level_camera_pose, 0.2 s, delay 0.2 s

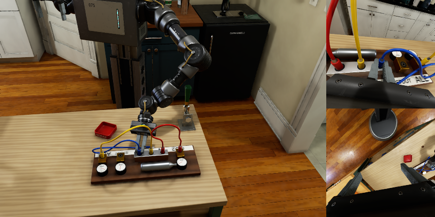R -494 385 1141, 0 100 0, 96 0 -27, 110. L -88 805 724, -14 48 -86, -99 0 16, 13. Camera 879, 1 62 78, 100 -1 0
R377596535500600500596500473110 L478701431486548414401500516013

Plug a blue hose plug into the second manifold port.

L478701431486548414401500516032
